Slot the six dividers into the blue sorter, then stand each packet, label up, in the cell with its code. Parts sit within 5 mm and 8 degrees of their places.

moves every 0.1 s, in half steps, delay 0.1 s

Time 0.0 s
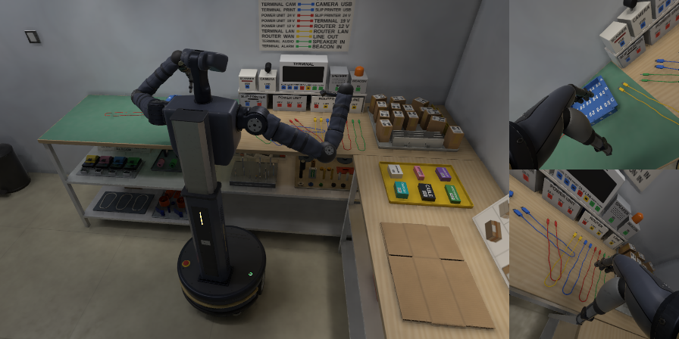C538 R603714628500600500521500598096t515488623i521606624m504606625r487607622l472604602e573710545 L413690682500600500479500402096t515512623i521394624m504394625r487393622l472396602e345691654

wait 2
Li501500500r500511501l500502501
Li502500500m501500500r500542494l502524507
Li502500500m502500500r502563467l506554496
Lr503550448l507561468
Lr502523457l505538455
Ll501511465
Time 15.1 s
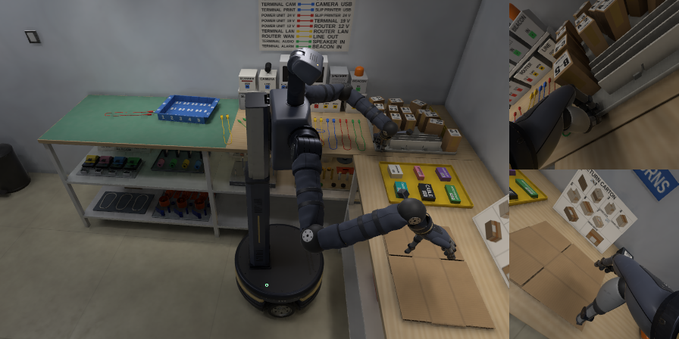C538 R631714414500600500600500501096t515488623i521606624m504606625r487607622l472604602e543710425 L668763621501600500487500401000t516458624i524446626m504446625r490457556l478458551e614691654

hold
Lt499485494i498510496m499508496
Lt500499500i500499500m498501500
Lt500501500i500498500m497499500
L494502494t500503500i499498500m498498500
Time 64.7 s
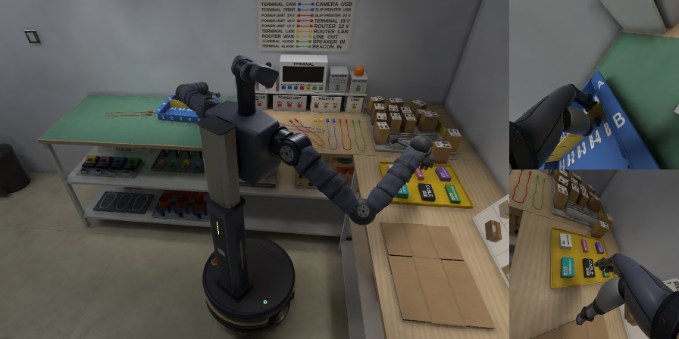C538 R657714511500600500568500574096t515488623i521606624m504606625r487607622l472604602e590710454 L416757754476596515474508404005t515462624i524442626m506442625r490457556l478458551e405685651

Lt500503500m500498500r500501502l500501501
L501498502t500502500i499499500r500504504l501503503
L501490502t500502501m500499500r500501505l500501504
L502478499m500499500r500501503l500501503
L507460489500498500500r500499504l501501506
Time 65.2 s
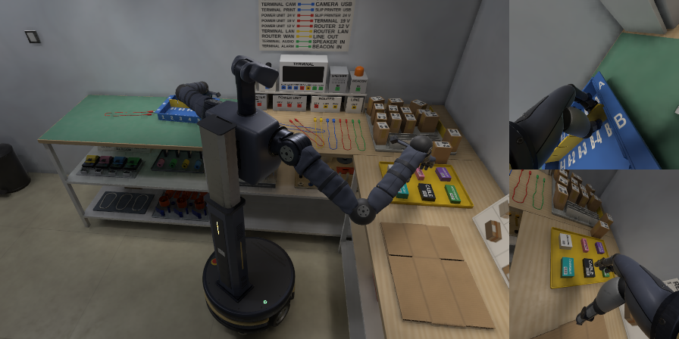C538 R657714511500600500568500574096t515488623i521606624m504606625r487607622l472604602e590710454 L416755754476596515474508404010t515466624i523440626m506440625r490459560l478460554e405685650

L518446475
L532440457498498501500r500499503
L546440441497496502500i500501499r500500502
L555442429
L559448424499496503500r500501501
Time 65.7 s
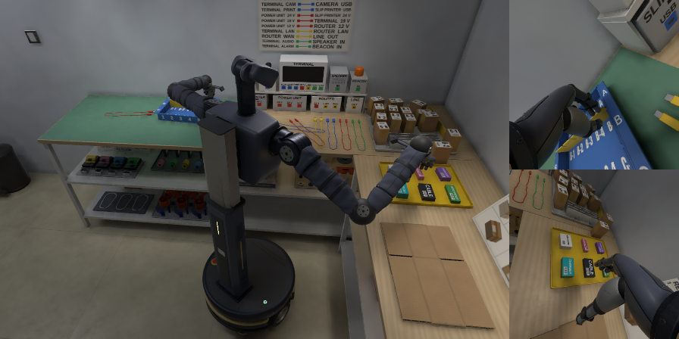C538 R657714511500600500568500574096t515488623i521606624m504606625r487607622l472604602e590710454 L425740742474596513476507403011t515466625i524440625m507440625r490458565l479461559e395679643

L562462420498496504500r500501501
L565474418497494502500
L567484417497494502500r500501501
L567490414495496503500
L566492413495496503500
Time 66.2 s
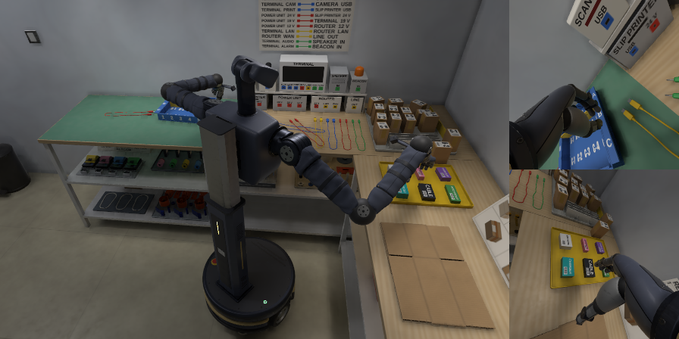C538 R657714511500600500568500574096t515488623i521606624m504606625r487607622l472604602e590710454 L442733721471595511480505402011t515466625i524440625m507440625r490460566l479461559e390677638

L568492412495494503500
L569492413495494503500
L569492413495496503500
L569494413495496503500
L569492413495496503500
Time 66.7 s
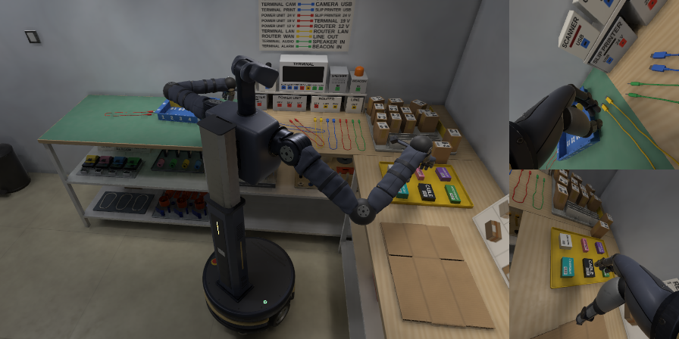C538 R657714511500600500568500574096t515488623i521606624m504606625r487607622l472604602e590710454 L460730698468595508485503401011t515466625i524440625m507440625r490460566l479461559e394678642

Re500500500 L567492417495496503500e547502539
L561494423497496502500
L548494440497496502500
L532500460
L516500481
